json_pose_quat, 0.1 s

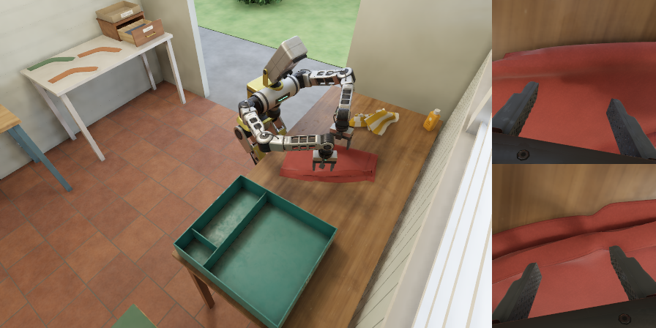R 551 -145 69, -3 11 -99, -74 -67 -5, 76. L 506 56 72, 9 8 -99, 96 24 10, 77. Base. Camera 1065 -1017 1180, -54 40 -74, 64 76 -5
{"right": {"position": [0.551, -0.145, 0.069], "rotation": [0.045, -0.914, 0.401, 0.038], "gripper": 0.076}, "left": {"position": [0.506, 0.056, 0.072], "rotation": [0.009, 0.612, 0.789, 0.059], "gripper": 0.077}, "base": [0.000, 0.000, 0.000]}

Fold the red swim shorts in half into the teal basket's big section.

{"right": {"position": [0.562, -0.132, 0.056], "rotation": [0.019, -0.884, 0.467, 0.017], "gripper": 0.080}, "left": {"position": [0.489, 0.050, 0.058], "rotation": [0.000, 0.555, 0.832, 0.023], "gripper": 0.081}}
